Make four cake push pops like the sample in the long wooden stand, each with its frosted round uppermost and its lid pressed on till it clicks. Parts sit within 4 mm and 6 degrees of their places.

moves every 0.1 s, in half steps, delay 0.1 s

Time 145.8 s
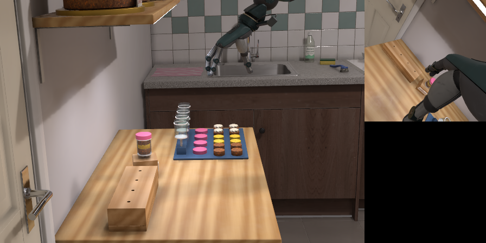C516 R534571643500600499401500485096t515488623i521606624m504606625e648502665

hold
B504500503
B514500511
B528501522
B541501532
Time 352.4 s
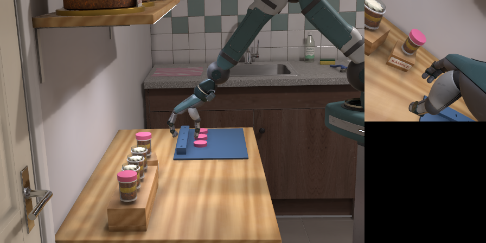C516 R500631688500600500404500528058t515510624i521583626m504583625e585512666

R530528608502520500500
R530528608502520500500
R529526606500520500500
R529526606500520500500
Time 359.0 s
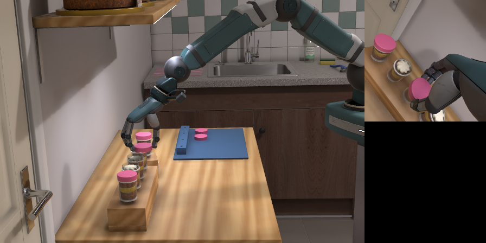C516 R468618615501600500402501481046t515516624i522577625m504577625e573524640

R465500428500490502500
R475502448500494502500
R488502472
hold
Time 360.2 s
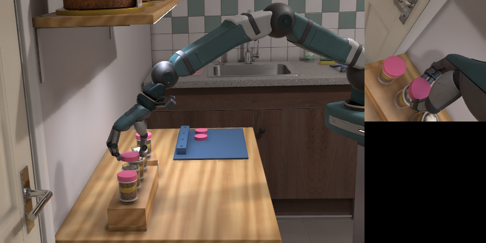C516 R461619601501600500403501474046t515516624i522577625m504577625e567534633

R500510500
R500512500
R500512500
R500510502
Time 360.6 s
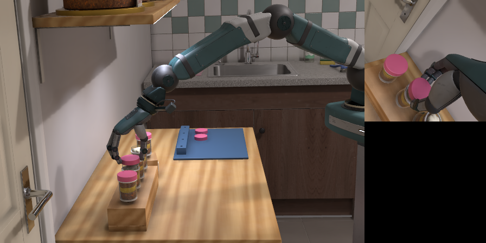C516 R461621601501600500403501474046t515516624i522577625m504577625e567535633

R500510502
R500512500
R500512498
R502510498
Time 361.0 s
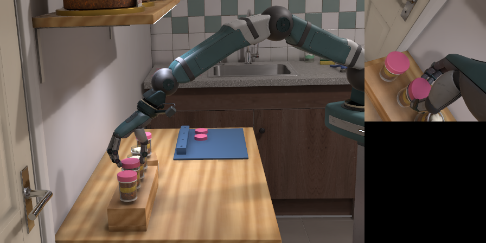C516 R461624601501600500403501474046t515516624i522577625m504577625e566536633

R502510500
R502506500
hold
Ri499494499m501498500
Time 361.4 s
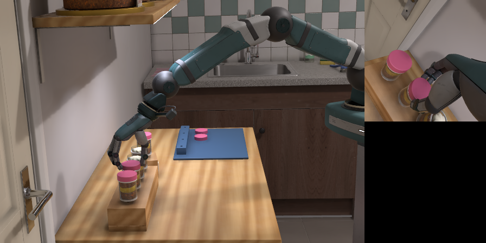C516 R461625601500600500403500474046t515516624i522577625m504577625e566537633

hold
Rt500506499i499495499
Rt500502500i500499500m500499500
Rt500499500i500501500m499501500
Rt500497500i501503500m499503500
hold
Ri500502500
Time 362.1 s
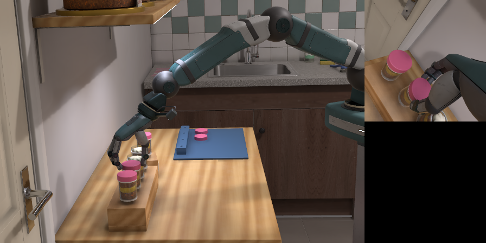C516 R461625601501600500403501474051t515513624i522579625m504579625e566537633

R500498500m500502500
R502484500t500501500
R506470500t500507500i500494500m500494500
R504476500t500513500i500488500m500488500
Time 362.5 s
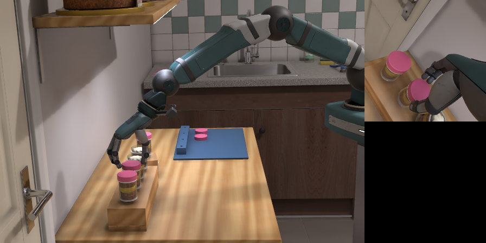C516 R461623601501600500403501474053t515513624i521580625m504581625e566536633

Rt500512500i500488500
Rt500503500i499498500m501500500
Rt500502500i500497500m500497500
R502500500t500499500i500499500m500499500
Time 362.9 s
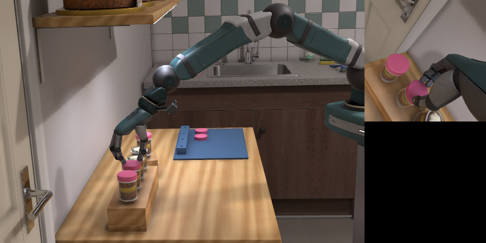C516 R462621601501600500403501474033t515523624i521571625m504572625e567534633

Rt501505499i500495499m500495499
Rt500501500i500499500m500499500
Rt500505499i500497499m500499499
Rt499500500i500501500m500500501
Rt500504500i500498500m500498500
Rt501505499i500497500m500498500
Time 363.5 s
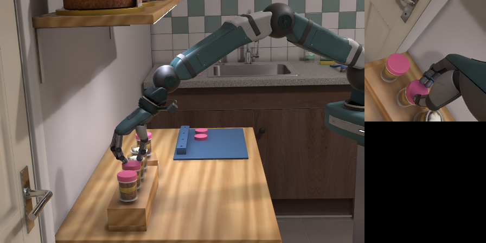C516 R462621601501600500403501474026t515526624i521567625m504568625e567534633

Rt500501500i500501500m500499499
Rt500498501i500502501m500501500
hold
hold
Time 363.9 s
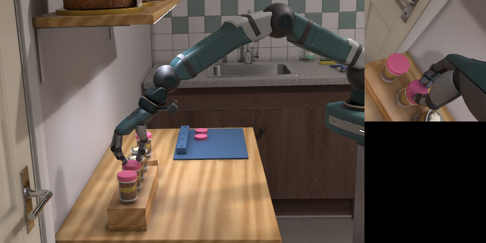C516 R462621601501600500403501474026t515527624i521568626m504568625e567534633

R500504500t500499500
R500508500
R500510500
R500514500
R500518502i500500499
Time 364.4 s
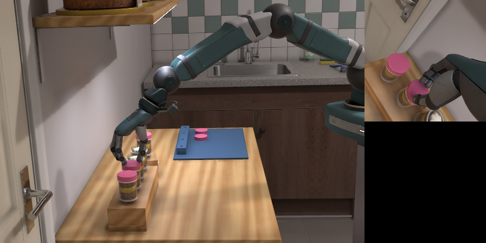C516 R462622600500600500403500474027t515526624i521568626m504568625e567534633

R500522502
R502524502
R500528500
R500532500
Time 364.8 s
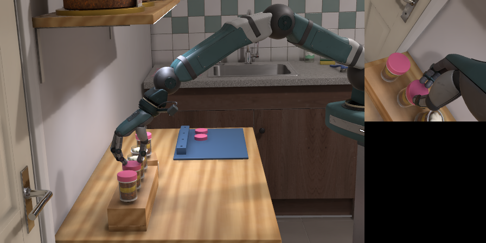C516 R462622601500600500403500474027t515525624i521567625m504567625e567535633

R500536500t501504499
R500542500t501508499i500498500m500499500
R496504500t501509499
R498504500t501509499m500498500
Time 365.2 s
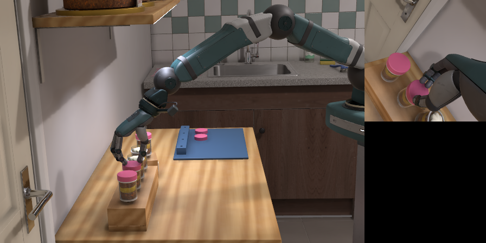C516 R462622600500600500403500474028t515524624i521567624m504567625e566536633

Ri500497500
hold
Ri500498500
Rt500501500
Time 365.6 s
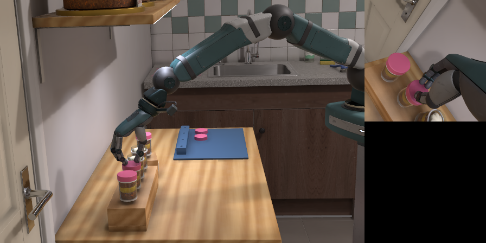C516 R462622600500600500403500474017t516533623i521564624m504565624e567535633

R502504502t499492501i500506501m500504501
R510492512t499477501i500520501m500518501
R516474528500502500500t499476501i499526500m500523500
R529470552500506500500t500483501i499519500m500516500
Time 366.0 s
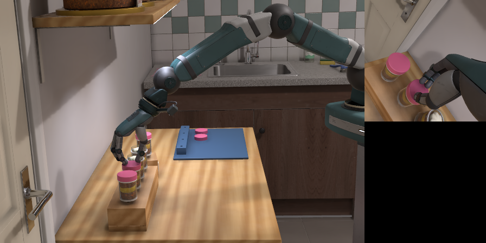C516 R462622601500600500403500474028t515526624i521570625m504570625e567534633

R545480577500510500500t500494500i500505500m500505500
R551494593500514500500i500497500m500498500
R551500599500516498500
R549504599500516498500i500497500
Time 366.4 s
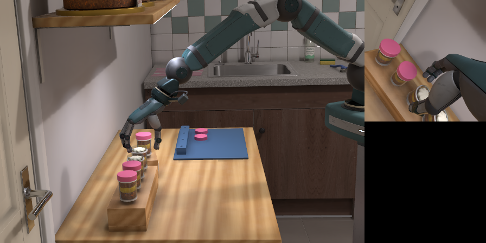C516 R471617616500600500402500481060t515510624i521586625m504585625e574522640

R549504599500516500500
R549506601502516500500
R547508603502516498500
R543514603500518498500
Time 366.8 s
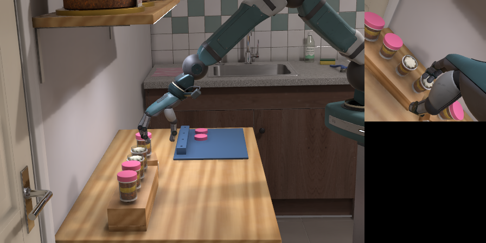C516 R481618638499600500400499493058t515510624i521583625m504583625e581514648

R541518603500520498500
R541520603500520498500
R539524605500520500500
R537524605502520500500
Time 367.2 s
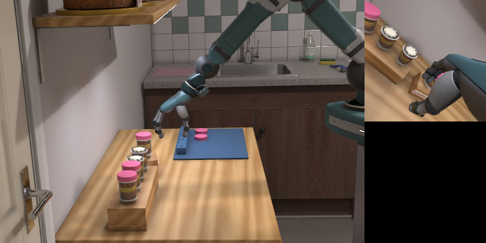C516 R491622660500600500400500508058t515510624i521583625m504583625e585510656

R537524605502520500500
R537524605500520500500
R536524608500522498500
R534524610500522498500
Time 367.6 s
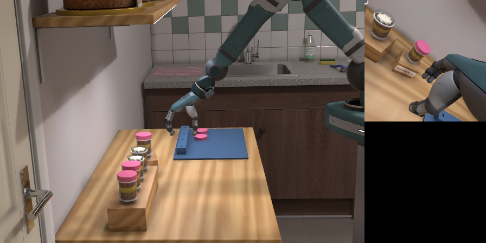C516 R498627682500600500403500524058t515510624i521583625m504583625e586511665

R532524608502522500500
R530524608502520500500
R528522610502520500500
R528524610500522500500
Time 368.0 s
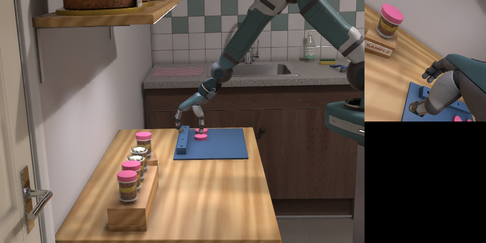C516 R505632705500600500408500539058t515510624i521583625m504583625e586513674

R526524610500522500500
R526524610502520500500
R524524610502518500500
R522524610502518500500
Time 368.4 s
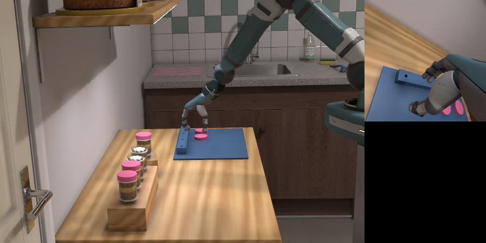C516 R510638728500600499415501553058t515510624i521583625m504583625e585519685

R520522610500518500500
R518524608500516500500
R515528604502516500500
R513534582502512502500
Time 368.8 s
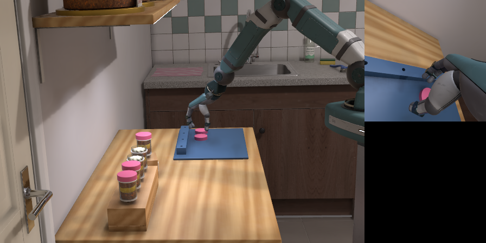C516 R513643751501600499423501564058t515510624i521583625m504583625e585527697

R509540552502506500500
R506530526502502500500
hold
hold
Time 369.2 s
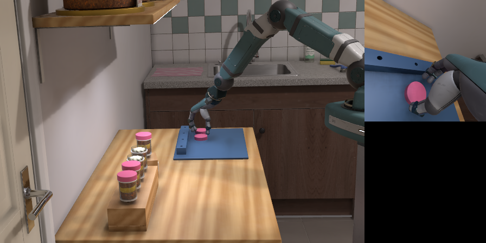C516 R515651764501600500427501568058t515510624i521583625m504583625e584536704

hold
hold
R500504500
R500508500500502500500
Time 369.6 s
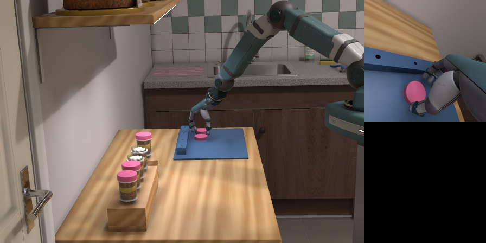C516 R515651764500600500427500569058t515510624i521583625m504583625e584536704

R498510500
R498510500
R500508500500500500500
R500508498
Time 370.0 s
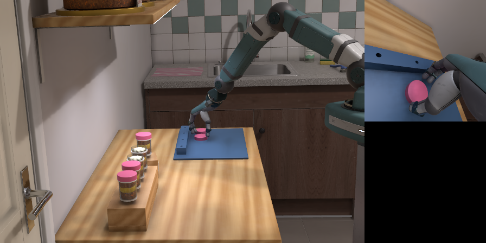C516 R515653764500600500428500569058t515510624i521583625m504583625e583537704

R500510498
R500510500
R502510500
R502510500
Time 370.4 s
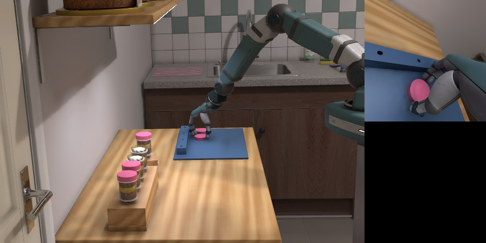C516 R515655764500600500428500569058t515510624i521583625m504583625e583539705

R500506500
hold
R500500500t500502500i500498500m500498500
Rt500505500i500495500m500495500
hold
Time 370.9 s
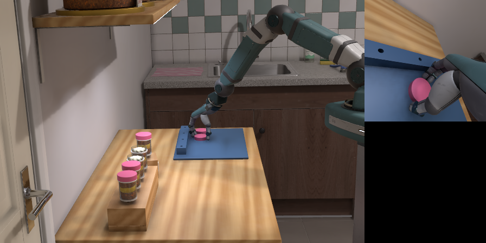C516 R515656764500600500428500569056t515511624i521582625m504583625e583540705

Rt500505500i500495500m500495500
Rt500504500i500496500m500495500
Rt500502500i500498500m500499500
Rt500506500i500497500
Rt501508499i500496499
Rt501509499i500494499m500498499
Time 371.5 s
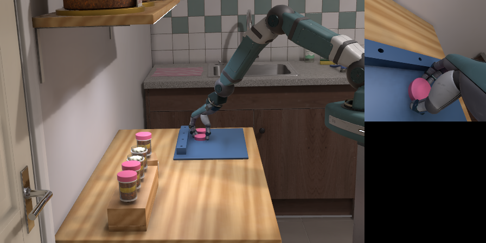C516 R515656764500600500428500569048t515514625i521578626m504578625e583540705

Rm500496499
hold
hold
R498474496t500508499
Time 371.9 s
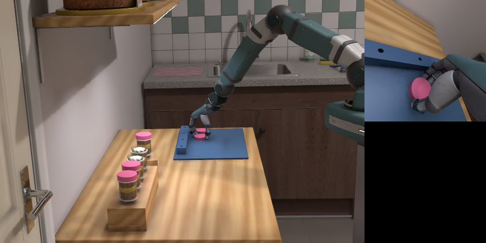C516 R515656764500600500428500569047t515516624i521578625m504577625e583540705

R496446486500498500500
R491434460500494500500
R485438432500490500500
R477450412500486500500
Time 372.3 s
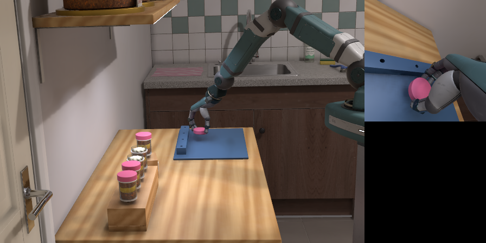C516 R514647760500600500426500567047t515516624i521578625m504577625e584532701

R473462404500484500500
R471466400500482498500
R471468398500482498500
R471468396498482500500
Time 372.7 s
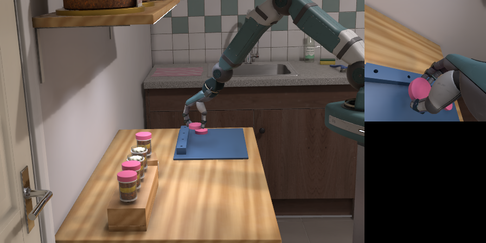C516 R509637741500600500419500558047t515516624i521578625m504577625e585522690

R469468396498482500500
R467466398500480500500
R465466398500480500500
R465466398498480500500
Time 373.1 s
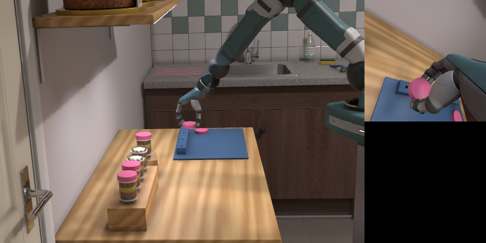C516 R503630719500600501411499546047t515516624i521578625m504577625e586515680

R465468398498480500500
R463468399498480500500
R463468399498480500500
R463470399500480500500
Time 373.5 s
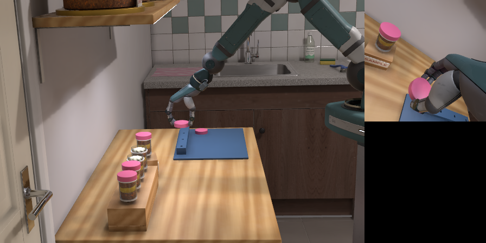C516 R496623697500600500405500532047t515516624i521578625m504577625e587512670

R461474399500480500500
R459482397498480500500
R459492395498480500500
R457498397500482500500
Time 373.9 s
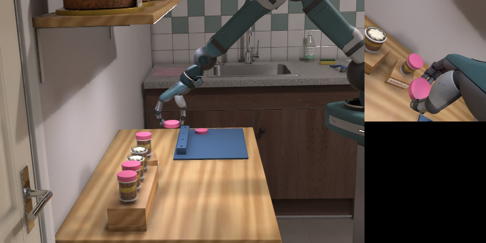C516 R488617676500600500401500517047t515516624i521578625m504577625e585511662

R457500397500482500500
R455500397500482500500
R455500397500482502500
R455502399500484502500
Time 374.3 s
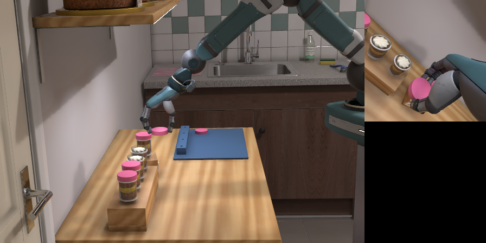C516 R478617654501600500400501503047t515516624i521578625m504577625e580515654

R455502399500484500500
R453502401500484500500
R457502409500486502500
R465502426498490502500
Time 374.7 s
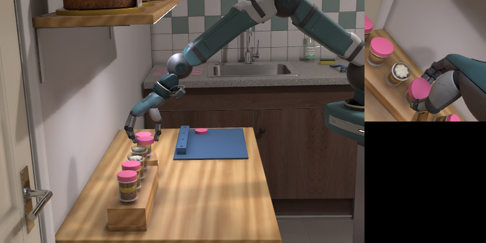C516 R468617632501600501401501490047t515516624i521578625m504577625e573522646

R475502448498494500500
R488500472500496500500
R498500490
hold
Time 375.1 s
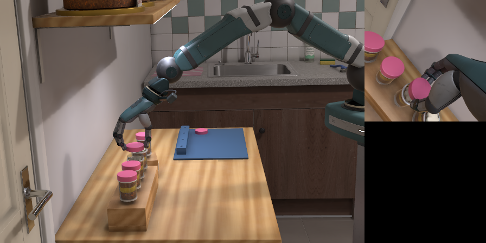C516 R463618620501600500401501484047t515516624i521578625m504577625e569528641

hold
hold
R500504500
R500508500
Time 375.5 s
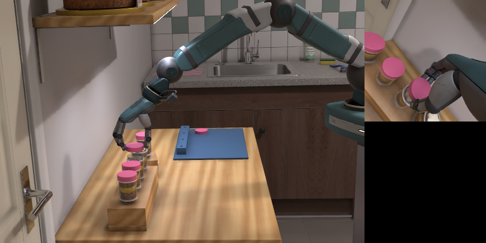C516 R463618620500600500401500484047t515516624i521578625m504577625e569528641

R500512502
R500512502
R500512500
R500510500
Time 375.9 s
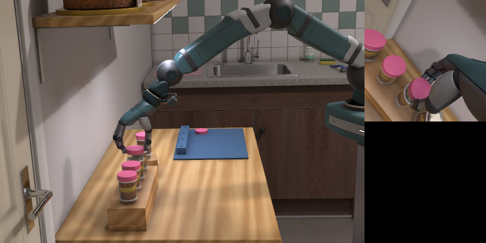C516 R463620620500600500401500484047t515516624i521578625m504577625e569529641

R500510500
R500512500
R500512500
R500510500
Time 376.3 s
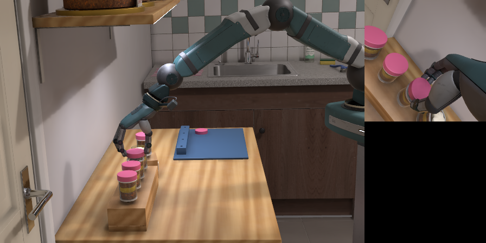C516 R463623620500600500401500484047t515516624i521578625m504577625e568530641

R500510500
R498510500
R498506500
R500502500
